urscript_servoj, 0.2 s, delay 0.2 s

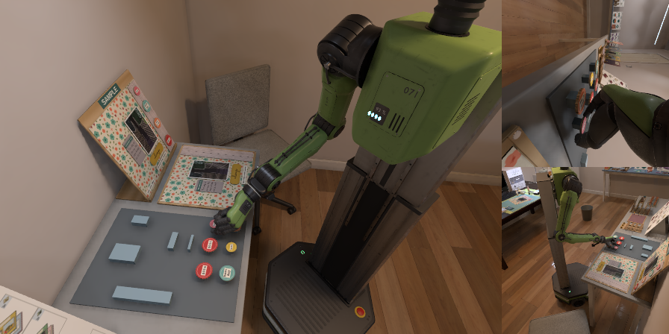R joints -29 13 107 -15 -54, 385 -257 25, 61 -55 -57, 67 74 0, 21, tips 15 22 125, 16 72 126, 7 43 75, -10 40 66. Torso joints 805. Base. Camera 624 187 761, -46 -55 -69, -79 61 4
servoj([-0.5137, 0.2244, 1.8660, -0.2538, -0.9493])
rq_move(199)
set_thumb([0.015, 0.022, 0.125])
set_index([0.016, 0.072, 0.126])
set_middle([0.007, 0.043, 0.075])
set_ring([-0.010, 0.040, 0.066])
set_torso([0.805])
set_base([0.000, 0.000, 0.0000])

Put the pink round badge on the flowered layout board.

rq_move(250)
set_thumb([0.015, 0.028, 0.124])
set_index([0.015, 0.063, 0.124])
set_middle([0.007, 0.043, 0.073])
set_ring([-0.010, 0.040, 0.065])
set_base([0.000, 0.000, 0.0001])
